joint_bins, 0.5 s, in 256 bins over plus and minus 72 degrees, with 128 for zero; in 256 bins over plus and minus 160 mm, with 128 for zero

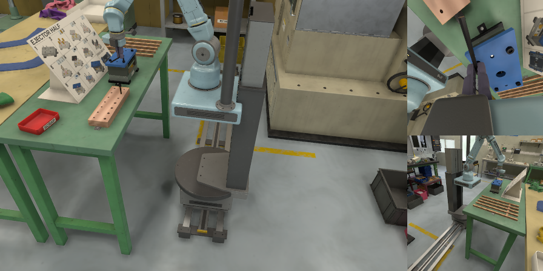R joints 7 20 17 122 -23 46 -67, 458 46 975, -1 -2 -100, 96 -29 0, 5. Torso joints 516. Base. Camera -92 1323 1597, 8 -77 -63, -99 -14 4

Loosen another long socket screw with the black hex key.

131 128 131 129 127 127 115 0 128 128 128 128
